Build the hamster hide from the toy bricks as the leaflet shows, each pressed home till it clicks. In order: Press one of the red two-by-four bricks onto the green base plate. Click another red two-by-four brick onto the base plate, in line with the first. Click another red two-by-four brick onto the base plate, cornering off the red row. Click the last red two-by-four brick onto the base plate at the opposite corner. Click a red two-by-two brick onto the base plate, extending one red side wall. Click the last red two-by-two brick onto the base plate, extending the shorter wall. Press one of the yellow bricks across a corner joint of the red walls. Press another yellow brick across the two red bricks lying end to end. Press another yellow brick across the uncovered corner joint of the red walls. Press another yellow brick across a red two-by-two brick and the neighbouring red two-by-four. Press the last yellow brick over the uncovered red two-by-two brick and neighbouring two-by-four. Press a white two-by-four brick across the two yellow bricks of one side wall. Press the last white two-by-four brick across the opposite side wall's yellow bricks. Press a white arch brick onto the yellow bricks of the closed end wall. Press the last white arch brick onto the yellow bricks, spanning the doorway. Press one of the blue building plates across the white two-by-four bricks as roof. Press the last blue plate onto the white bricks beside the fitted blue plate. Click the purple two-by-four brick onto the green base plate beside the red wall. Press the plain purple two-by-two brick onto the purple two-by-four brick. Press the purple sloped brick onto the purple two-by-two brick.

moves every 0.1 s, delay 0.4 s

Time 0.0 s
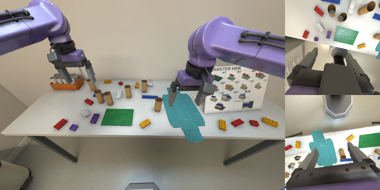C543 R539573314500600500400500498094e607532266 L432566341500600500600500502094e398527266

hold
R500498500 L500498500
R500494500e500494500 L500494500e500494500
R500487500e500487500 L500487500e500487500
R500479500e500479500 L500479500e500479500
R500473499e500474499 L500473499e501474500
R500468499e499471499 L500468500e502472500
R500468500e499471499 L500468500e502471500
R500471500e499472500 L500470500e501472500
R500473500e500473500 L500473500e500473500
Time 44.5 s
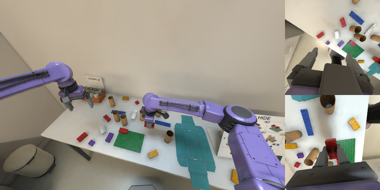C543 R511646334501600499479500402030e587583302 L416608339500600500598500519094e381544264

R465537500e461520497
R478531500501501501500e475518496
R488523501
R496513501
R500506501
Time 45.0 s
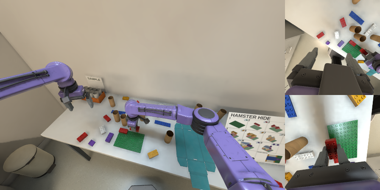C543 R485662336501600499476500403030e563592306 L416608339500600500598500519094e381544264

hold
hold
hold
hold
hold
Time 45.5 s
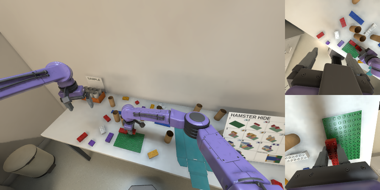C543 R480669336500600500475500403030e556597305 L416608339500600500598500519094e381544264

hold
hold
R500500500
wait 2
R500510500
R499518501
R499521501
R498515501
R499509501
R499505500
R500504500
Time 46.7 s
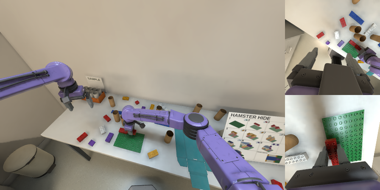C543 R480673337500600500475500403030e555598305 L416608339500600500598500519094e381544264

R500504500
R500507500
R500510499e498508497
R500514499
R500517499
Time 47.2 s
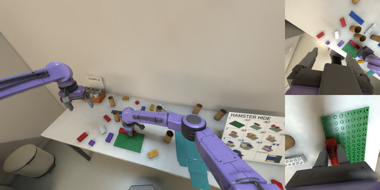C543 R479677337500600500475500403030e553600304 L416608339500600500598500519094e381544264

R500517499
R500514499
R500509499
R500503499
R500502499
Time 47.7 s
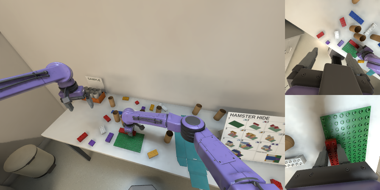C543 R479678338500600501476501403030e552601305 L416608340500600500598500519094e380545265

hold
hold
hold
hold
R500500499499499500521 L498503500500502500460
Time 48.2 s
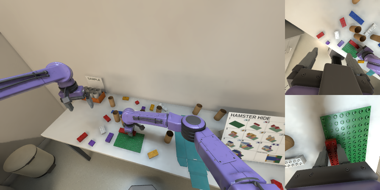C543 R479678337500600501475501403030e553601304 L416609339500600500598500519094e381544264

R501499499 L495506499500505500460
R503494500 L489514496500510500468
R507488500e510496502 L484523494500514500500
R516477499e520490505 L479537492500519500500
R526468498e531485506 L476548491500522500500
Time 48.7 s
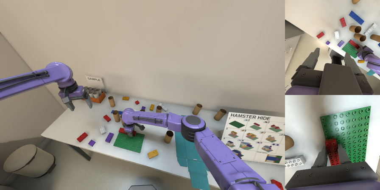C543 R479678337500600501476500403050e553601304 L416609339500600500598500518068e381544264

R538460498e545478505 L474558491500524500500
R546456497e551475502 L474563491500524500500
R553455496e555474498 L474566491500524500500
R556456496e556474493 L474566491500524500500
R559458496e556475488 L475567491501523500500
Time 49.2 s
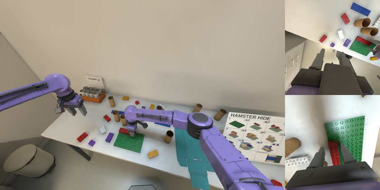C543 R485670337500600500476500403051e559598305 L408622337500600500600500494051e376552261

R559459496e554475484 L476567491501522501500
R560459496e551478480 L479563492501519501500
R561460496e551479475 L483555494500515500500
R561461496e549481472 L488541496500511500500
R562462495e545482469 L492528498501507500500
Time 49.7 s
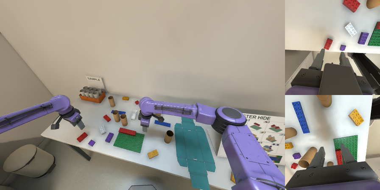C543 R507652335499600501476501403051e582587304 L397650333501600499592499460051e371565259

R562463495e542483466 L496515499
R563464495e540486463
R564466496e537489461
R565467496e533490460 L500499500500500500500
R566469496e530493459
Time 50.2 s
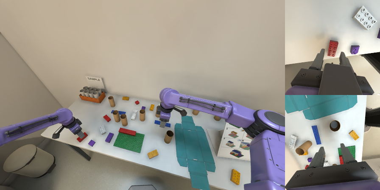C543 R533635333499600501476500403051e604579293 L391670331500600499582500443051e371572262

R566470496e526495460
R566471495e523498460
R566471495
R562474495
R555477496
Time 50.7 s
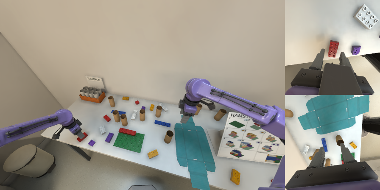C543 R560621331499600500476500403051e620574276 L390671331500600500582500442051e371572262

R541484497
R528489499
R515495499
L500501500
hold
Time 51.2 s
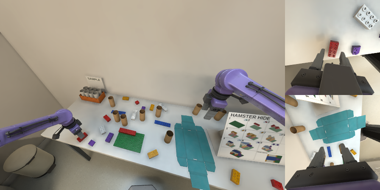C543 R585610329499600500476500403051e628573260 L390670331500600500582500442051e371572262

hold
hold
L501504499
L501510499
L501517498
L501521499500501500500
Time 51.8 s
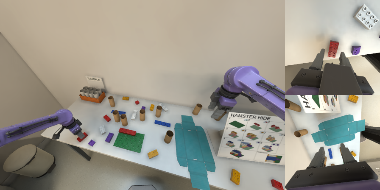C543 R591608329500600500476500403051e629573257 L391671331500600500582500442051e371572262

L501520499
L501516500
hold
hold
hold
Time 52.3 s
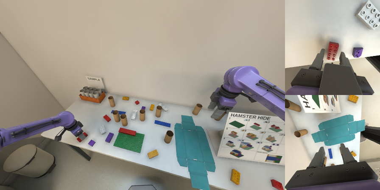C543 R591608329500600500476500403051e629573257 L391676330500600500582500442051e372573264

hold
L500500500500500500470
hold
hold
hold
L502498500
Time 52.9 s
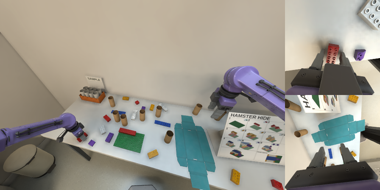C543 R591608329500600500476500403051e629573257 L391679330500600500581500442051e373574266

L505494500500499500500
L514487500500497500500
L525479499500496500500
L538474500500494500500e503488503
L551473500500492500500e507487510
L560476500499490500500e512486518
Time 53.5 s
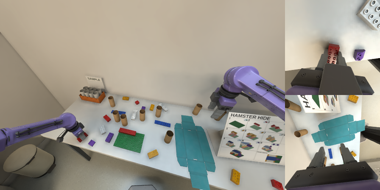C543 R591608329500600500476500403051e629573257 L392679330500600500581500442031e373574266

L567480500499489500500
L570485500500489500500
L571490499500489500500
L571495499500488499500e534489537
L570500499500488499500e539493538
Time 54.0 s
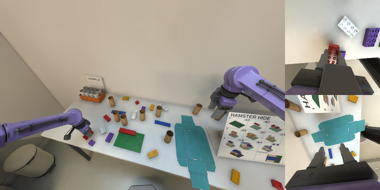C543 R591607329500600500476500403051e629573257 L408669330500600500587500450031e374569268

L566506499500489499500e539497535
L558511500500491499500e539501532
L546513500500493499500e532505525
L532512500500495499500
L518508500
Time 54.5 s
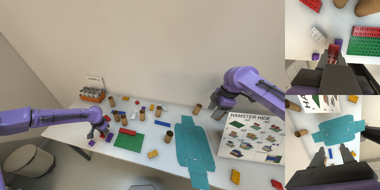C543 R591608329500600500476500403051e629573257 L438665330499600500594501465031e387562283

hold
L502501500501499500500
L500500500
hold
hold
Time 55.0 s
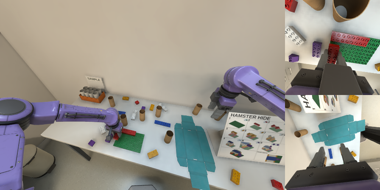C543 R591608329500600500476500403051e629573257 L456670330500600499597500475031e401563294

hold
hold
hold
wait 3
L499509501
L498516501500501500500
